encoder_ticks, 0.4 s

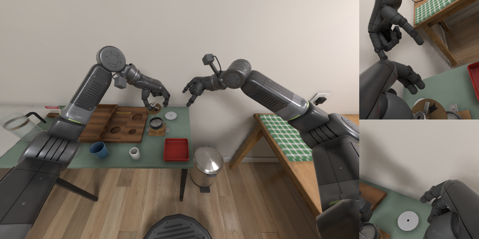R joints 85 48 -64 101 75 -58 64, 579 -116 192, -1 61 -79, 100 1 0, 61, tips 15 -5 124, 15 98 125, 6 44 74, -10 40 66, -22 39 59. L joints 79 16 -42 79 80 -91 -28, 552 16 179, 2 -6 -100, -17 98 -6, 50, tips 15 -14 124, 24 -79 125, 6 -79 125, -10 -40 66, -21 -39 59. Torso joints 213. Base. Camera 140 -14 501, 69 -12 -71, -15 -99 2
3010,2596,1322,3197,2904,1387,2778,61,15,-5,124,15,98,125,6,44,74,-10,40,66,-22,39,59,2943,2227,1575,2944,2960,1018,1725,50,15,-14,124,24,-79,125,6,-79,125,-10,-40,66,-21,-39,59,213,0,0,2048

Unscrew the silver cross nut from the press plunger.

3011,2597,1322,3198,2905,1387,2778,61,15,-5,124,15,98,125,6,44,74,-10,40,66,-21,39,59,2949,2226,1578,2941,2962,1014,1729,44,16,-20,124,23,-76,125,6,-76,125,-10,-40,65,-21,-39,58,213,0,0,2048
